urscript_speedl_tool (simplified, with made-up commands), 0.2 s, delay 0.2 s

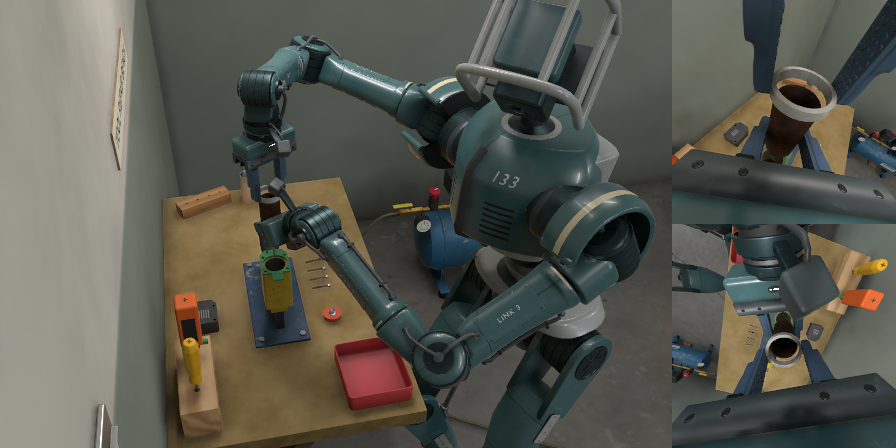R -137 773 1125, 0 100 0, -75 0 -66, 47. L -138 856 1128, -49 49 72, 82 -2 57, 40. Base. Camera 1147, -1 61 79, 100 1 0

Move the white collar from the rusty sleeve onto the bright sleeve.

right: speedl(in_tool([0.001, 0.002, -0.037, 0.00, 0.00, 0.00]), a=5)
right: rq_move(169)
left: speedl(in_tool([0.000, 0.000, 0.000, 0.00, 0.00, 0.00]), a=5)
left: rq_move(253)
set_base([0.000, 0.000, 0.00])
